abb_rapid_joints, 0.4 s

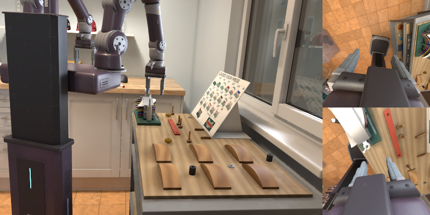R joints 27 8 34 123 1 14 -38, 295 -309 190, 1 0 -100, 16 -99 0, 58. L joints -10 8 22 108 0 42 10, 393 130 289, 0 0 -100, 0 -100 0, 94. Torso joints 851. Base. Camera -1035 -738 455, 93 27 -24, 30 -95 6
T_ROB_R: MoveAbsJ [27.4,8.5,33.6,122.7,1.4,14.4,-37.9], vmax, fine, tool0;
T_ROB_R: g_MoveTo 57.7;
T_ROB_L: MoveAbsJ [-9.9,8.0,21.9,108.4,0.0,41.9,9.9], vmax, fine, tool0;
T_ROB_L: g_MoveTo 94.0;
Set_torso [851.1];
Set_base [0.0,0.0,0.0];

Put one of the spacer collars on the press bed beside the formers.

T_ROB_R: MoveAbsJ [49.1,8.2,36.7,127.4,-2.0,7.5,-41.6], vmax, fine, tool0;
T_ROB_L: MoveAbsJ [-9.9,7.9,21.9,108.4,-0.1,41.8,10.0], vmax, fine, tool0;
